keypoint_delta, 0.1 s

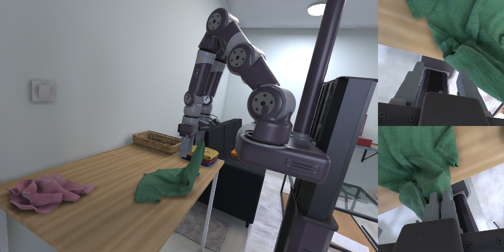R 88 258 892, 0 100 0, 62 1 78, 7. L 25 258 735, 0 100 0, 32 0 95, 55. Base. Camera 463, 3 19 98, 99 -14 0

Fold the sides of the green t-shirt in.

R500500500503500503497500496 L501500501501500504498500495 B500500500
